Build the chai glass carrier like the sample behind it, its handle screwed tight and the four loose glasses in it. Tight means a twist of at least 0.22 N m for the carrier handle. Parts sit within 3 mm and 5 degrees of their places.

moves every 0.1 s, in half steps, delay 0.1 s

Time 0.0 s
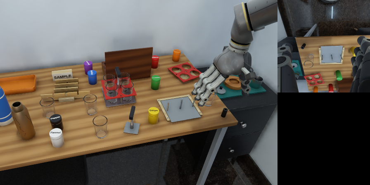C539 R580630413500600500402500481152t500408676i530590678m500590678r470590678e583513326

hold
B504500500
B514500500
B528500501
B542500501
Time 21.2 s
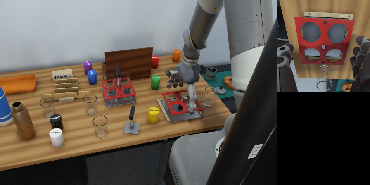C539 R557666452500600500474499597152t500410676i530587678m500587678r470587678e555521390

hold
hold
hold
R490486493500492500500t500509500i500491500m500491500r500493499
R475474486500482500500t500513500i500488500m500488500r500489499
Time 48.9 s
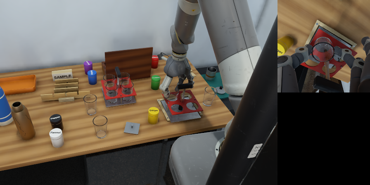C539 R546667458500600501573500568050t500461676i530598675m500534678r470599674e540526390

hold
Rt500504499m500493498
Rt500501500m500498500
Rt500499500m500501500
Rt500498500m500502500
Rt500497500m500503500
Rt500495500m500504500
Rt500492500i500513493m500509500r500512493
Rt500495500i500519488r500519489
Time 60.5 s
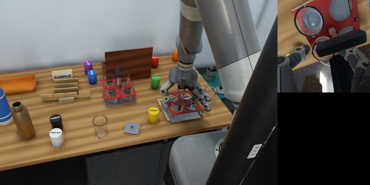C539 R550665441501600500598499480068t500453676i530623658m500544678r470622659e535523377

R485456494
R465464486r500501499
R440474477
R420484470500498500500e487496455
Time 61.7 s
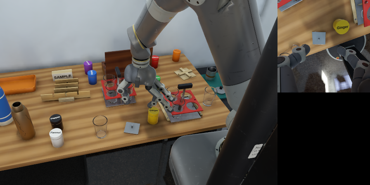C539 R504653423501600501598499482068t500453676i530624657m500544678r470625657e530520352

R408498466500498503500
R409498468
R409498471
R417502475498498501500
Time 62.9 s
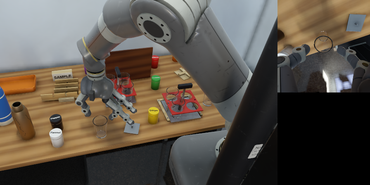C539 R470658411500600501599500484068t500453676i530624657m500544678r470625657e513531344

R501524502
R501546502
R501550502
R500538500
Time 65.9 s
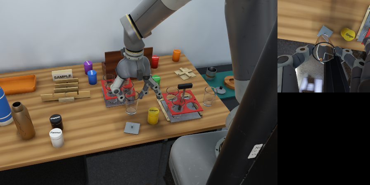C539 R503642422498600502591501541049t500463676i530601673m500535678r470600674e542514352

R611478535502452496500i500501499m500493499r500502499
R612480534502452496500t500504499i500503499r500502499
R612482534502452499500t500505499i500502499m500492498
R614488532502452499500r500499500
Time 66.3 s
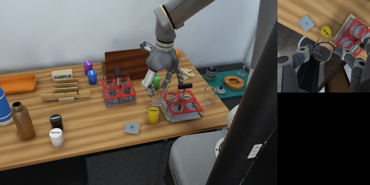C539 R527638429498600503570500571049t500463676i530603672m500535678r470602673e562510356

R614496530503452498500i500498501r500499500
R607508527502454496500m500493499
R601516529502456496500m500492498
R587522533503460498500
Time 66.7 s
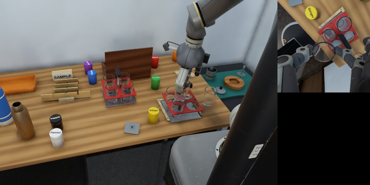C539 R552638435497600503540498592049t500463676i530601673m500535678r470601673e573509357

R572526534503464498500i500499501r500499501e433510530
R555534531502468496500e422516543
R535546527502472496500t500506499i500498501m500491498r500498501
R520550517502478499500i500498501r500498501
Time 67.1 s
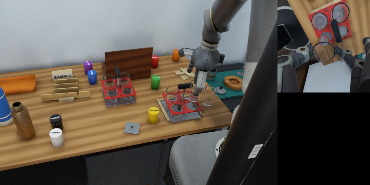C539 R566645442497600504515497599048t500463676i530600674m500535678r470600674e561511363

R510542507502486499500i500498501r500497501
R501524502i500498501r500498501
R499508498
hold
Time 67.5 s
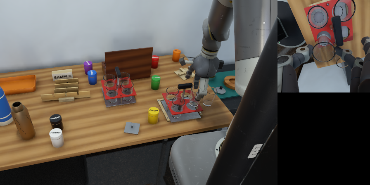C539 R568653444498600504506496600048t500463676i530598675m500535678r470597675e554514372

hold
R498506501501500502500
R497514500
R500518500
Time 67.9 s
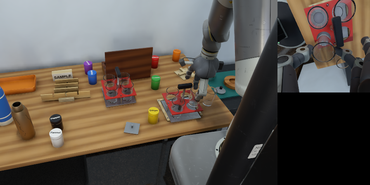C539 R568654444497600505506495600048t500463676i530598675m500535678r470597675e553515373

R502520499i500501499m500492499r500501500
R500524500499500498500
R498526504498500497500
R495528506496500498500t500505499r500501499
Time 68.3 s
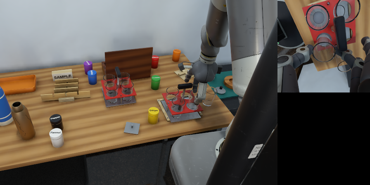C539 R568659444498600504506496600049t500463676i530598675m500535678r470598675e551516376

R496528508494500499500t500504499i500502499m500493498r500502499
R499526506496500498500t500503500i500505498m500494499r500505497
R500524500i500507497m500495499r500507497
R500516497i500507496r500507496
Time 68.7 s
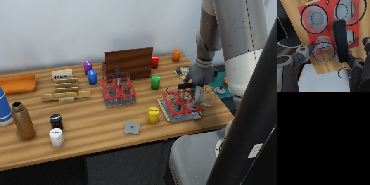C539 R567665445500600501506499600049t500463676i530602673m500535678r470601673e546520383

R500510500i500505497r500506497
Rt500503499i500504497r500504497
Ri500505497m500496499r500505497
Rt500502499i500505496m500497499r500505497
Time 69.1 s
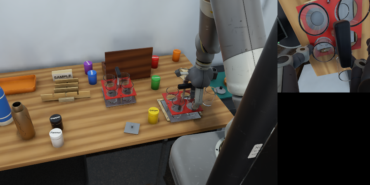C539 R567667445500600501506499600049t500463676i530608669m500535678r470608669e545522385

Ri500505497r500505497
Ri500502499m500496499r500502499
Rt500501500i500499501m500499500r500498501
Rt500499500i500497502m500501500r500497502
Rt500498500i500497502m500502500
Rt500496500m500503500
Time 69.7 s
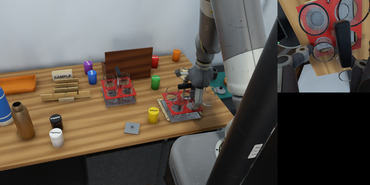C539 R567667445499600501506499600052t500462676i530611668m500537678r470611668e545522385

Rt500495500m500504500
Rt500492500i500507495m500507500r500506495
Ri500510492r500510492
Ri500511491r500511492
Ri500508494m500502500r500508494
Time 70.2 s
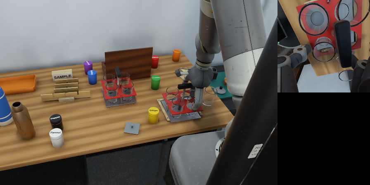C539 R567667445499600501506499600064t500455676i530616664m500543678r470615664e545522385

R500498500i500505496r500505496
R502478499i500503498
R502456499
R508448504500498500500e512482466
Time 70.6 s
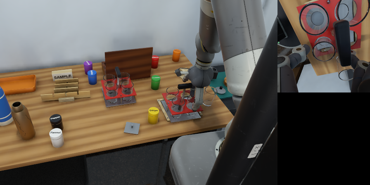C539 R567665445500600501506499600068t500453676i530624658m500544678r470624658e546521384

R518452514
R537466533497496500500
R555480547497494500500
R569492559500494500500
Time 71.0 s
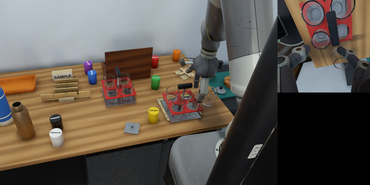C539 R572655448499600501504499600068t500453676i530625657m500545678r470624657e549518380

R573498561502494499500
R565502551
R553508541500496500500
R532518526
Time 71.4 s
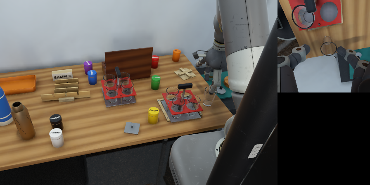C539 R587654460500600500500500600068t500453676i530625657m500545678r470624657e552522392

R515524514
R505518504e491512514
R503504500502500499500e492504503
R500500500
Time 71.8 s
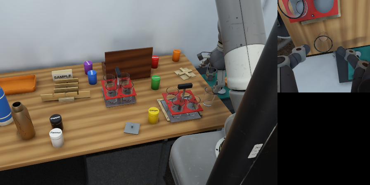C539 R591658464500600500499500600068t500453676i530625657m500545678r470624657e553526398

hold
R500504500
R500524500
R499544498
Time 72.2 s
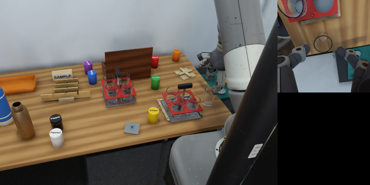C539 R591658464500600500499500600068t500453676i530625657m500545678r470624657e552526398

R500548500
R500540500
R499522498
hold
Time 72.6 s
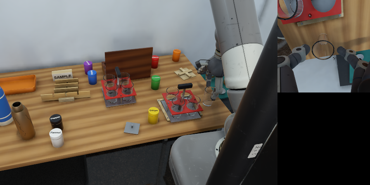C539 R591668464500600500499500600068t500453676i530625657m500545678r470624657e552530404

R500500500
hold
Rt500504500m500496500
Rt500505500m500490500
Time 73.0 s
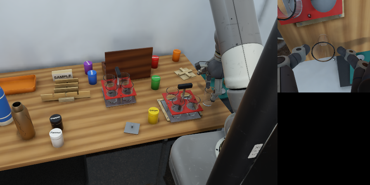C539 R591669464500600500499500600068t500453676i530625657m500545678r470624657e552531405

Rt500505500m500495500
Rt500505500m500495500
Rt500505500m500496500
Rt500505500
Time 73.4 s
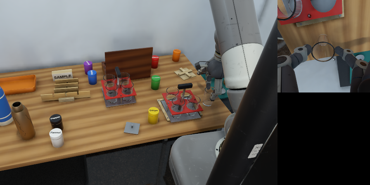C539 R591669464500600500499500600056t500459676i530625657m500538678r470624657e552531405

Rt500504499m500494499
Rt500511497i500497503m500482495r500497503
R500496500500498500500t500519495i500493506m500471491r500493506
R499480498500492500500i500492507m500473491r500491507
R494462499500484500500t500517496i500492506m500475493r500490508
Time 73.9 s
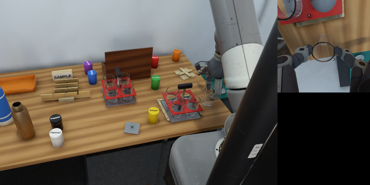C539 R591669464500600500498500600049t500462675i530622660m500534678r470621660e552531404

R479446498497468500500t500514497i500492506m500479494r500493505
R463438500497452500500t500512497i500492506m500481495r500497502
R449440505496444501500t500511498i500492505m500483496r500498501
R442448509496442501500t500510498m500484496r500497502e498482467
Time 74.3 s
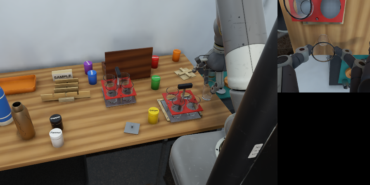C539 R587658464500600500475500597049t500462675i530612667m500534678r470610669e554525396

R433462507496442501500m500485496r500496503
R427474499497444502500i500495503m500486497r500495503
R432488496497450502500t500509499i500493504r500499501
R442500493497456502500r500501499
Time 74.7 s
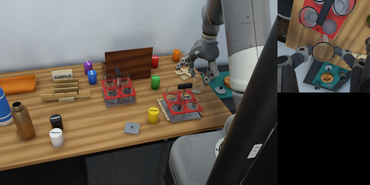C539 R572649465500600497435502576049t500462675i530605671m500534678r470606672e554521390

R461516494498470501500m500487497r500500499
R479524496498484501500t500508498i500498501r500500499
R493518498t500507498m500489497r500496502
R500506500501498502500i500498500m500490498r500493503
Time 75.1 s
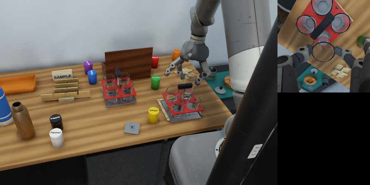C539 R563652464500600495419503558049t500462676i530599675m500534678r470605672e552521390

Rt500506499r500493504
R500498500t500507499i500498501m500488498r500494503
Rt500508499i500498501m500487497r500495502
Rr500497501
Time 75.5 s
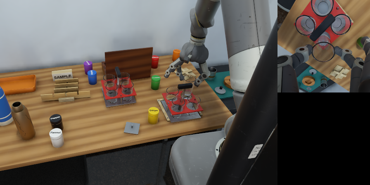C539 R563653463500600496418502558050t500462676i530597675m500535678r470598675e553522390

R500502500m500489497
R501508502t500507499m500490498
R501516502t500506499m500491498
R500518500
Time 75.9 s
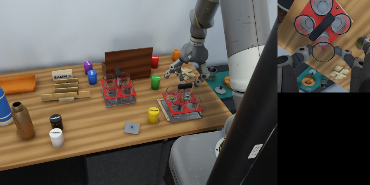C539 R563654464500600496418502558050t500462676i530595676m500534678r470595676e552522391

R500520497501500502500t500505499i500502499m500492498r500502499
R499524496504500502500i500503499r500503498
R501526494506500501500i500504498r500504498
R501528492507500500500t500506499i500502499m500491498
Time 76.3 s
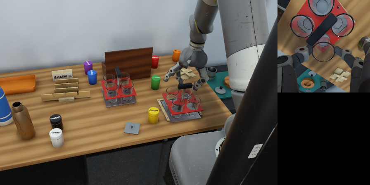C539 R563659463499600497418501558050t500461676i530597675m500535678r470597675e552523393

R500528493i500499500m500490498r500500501
R501526494503500500500i500498501r500498501
R500520500i500498501e490510510
R500514500m500491498r500498501e489508508
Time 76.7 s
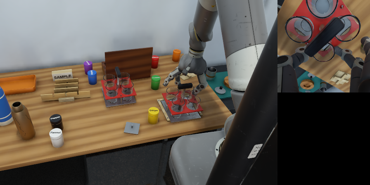C539 R563665462499600501418499558050t500461676i530597675m500535678r470597675e552524395

R500508500e496504505
hold
hold
hold
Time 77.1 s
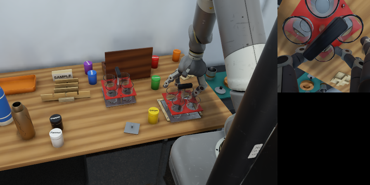C539 R563667462499600501418499558050t500462676i530596676m500535678r470596676e550525396

Rt500504499m500493498
Rt500501500m500498500
Rt500499500m500501500
Rt500498500m500502500
Rt500497500m500503500
Rt500495500m500504500
Rt500491500i500514492m500509500r500514492
Rt500493500i500519489r500518489
Ri500519488r500522486
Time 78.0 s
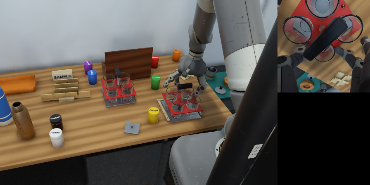C539 R563667462499600501418499558061t500456676i530599674m500541678r470599675e551525396

Ri500515490r500516488
R500498500i500510492r500511492
R500480500i500507494r500506495
R500458500
